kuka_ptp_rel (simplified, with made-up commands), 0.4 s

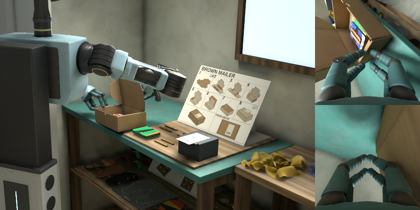R joints 52 54 -61 91 94 -41 -123, 595 -172 995, 47 61 -64, -80 61 0, 0, tips 19 -7 131, 19 6 131, -19 7 130, -19 -6 131. L joints 53 20 -58 49 110 -67 -86, 571 37 918, -1 -82 -57, 0 57 -82, 10, tips 18 13 131, 19 -13 131, -19 -13 131, -19 13 131. Torso joints 772. Base. Camera -1336 -968 1561, 90 34 -28, 35 -93 2

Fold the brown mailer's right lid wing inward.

R: PTP_REL {A1 -0.60, A2 1.12, A3 0.09, A4 1.48, A5 -0.13, A6 0.43, A7 0.46}
R: GRIP(19.4)
R: SET_thumb({thumb_x 0.0, thumb_y -11.0, thumb_z 1.2})
R: SET_index({index_x 0.0, index_y 14.8, index_z 2.3})
R: SET_middle({middle_x 0.0, middle_y 12.5, middle_z 2.3})
R: SET_ring({ring_x 0.0, ring_y -14.6, ring_z 2.4})
L: PTP_REL {A1 -0.02, A2 0.03, A3 0.00, A4 0.06, A5 0.00, A6 0.01, A7 0.02}
L: GRIP(0.1)
L: SET_thumb({thumb_x 0.1, thumb_y -1.0, thumb_z -0.4})
